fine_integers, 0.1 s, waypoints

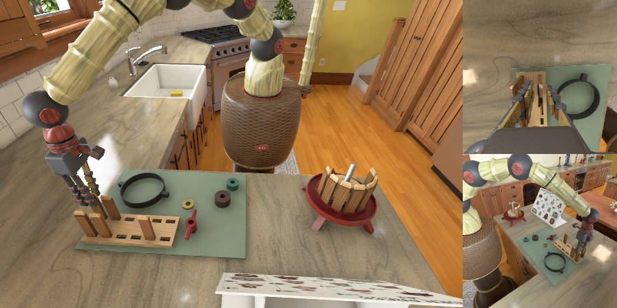R 572 -541 130, 0 0 -100, -100 4 0, 28. Base. Camera 1028 -127 653, -79 -1 -62, -2 100 1
57174,-54138,13019,-21803,22581,-61,2811,0,0,0

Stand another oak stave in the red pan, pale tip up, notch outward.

57174,-54138,11819,-21963,22471,-51,14,-29,-16,-1
